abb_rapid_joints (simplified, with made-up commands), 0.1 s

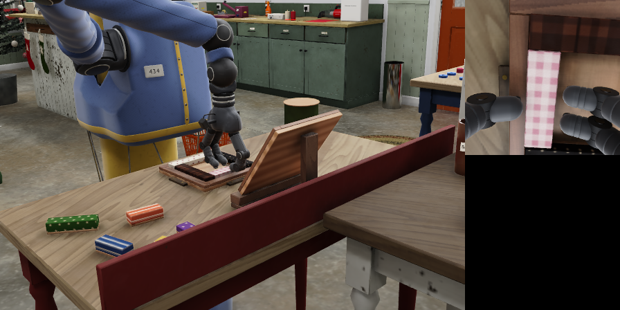R joints 120 30 -120 118 -66 16 -11, 668 -115 31, 0 -1 -100, -100 -10 0, 37, tips 0 -31 159, 15 29 160, -15 29 160. Torso joints 566. Base. Camera 1803 -878 524, -78 54 -32, 58 81 -4
MoveAbsJ [120.1,29.6,-120.3,117.9,-66.0,15.8,-10.8], v10, fine, tool0;
g_MoveTo 36.9;
Set_thumb [0.0,-30.6,158.7];
Set_index [15.2,28.8,160.3];
Set_middle [-15.2,28.8,160.0];
Set_torso [566.2];
Set_base [0.0,0.0,0.0];

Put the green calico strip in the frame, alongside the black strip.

MoveAbsJ [122.0,30.0,-120.0,117.9,-66.5,17.8,-10.6], v150, fine, tool0;
g_MoveTo 36.5;
Set_thumb [0.0,-30.5,158.7];
Set_index [15.2,28.7,160.6];
Set_middle [-15.2,28.9,159.8];
